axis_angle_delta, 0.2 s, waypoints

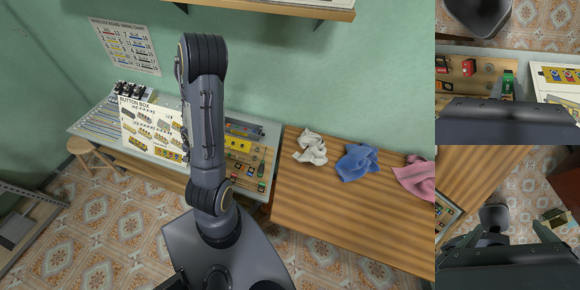R 376 -240 1176, 0 0 -100, 0 -100 0, 110. L 120 453 869, 1 0 -100, -63 78 0, 19. Base. Head 60 55. Camera 9 63 1559, 29 49 -82, 86 -50 0

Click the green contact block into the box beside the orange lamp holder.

right position: -0.1 -0.1 0.0; rotation: 0.97 0.25 0.08 0.1
left position: 1.7 0.6 4.3; rotation: -0.04 0.03 -1.00 10.0; gripper: 0.0
base: 0.0 0.0 0.0
